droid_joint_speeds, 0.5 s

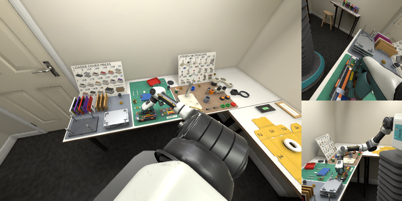R joints 3 43 89 79 -80 -56, 367 -366 813, -17 11 -98, 56 83 -1, 17, tips 17 24 106, 17 69 107, 6 43 74, -10 40 67, -22 39 60. Torso joints 405. Base. Head -47 49. Camera 48 -62 1505, 45 -48 -76, -73 -69 0

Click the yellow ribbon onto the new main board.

[0.02, -0.02, -0.05, -0.02, 0.00, -0.03, 0.82, 0.000, 0.000, 0.000, 0.000, 0.000, 0.000, 0.000, 0.000, 0.000, 0.000, 0.000, 0.000, 0.000, 0.000, 0.000, -0.001, 0.000, 0.000, 0.000, 0.00, 0.00]
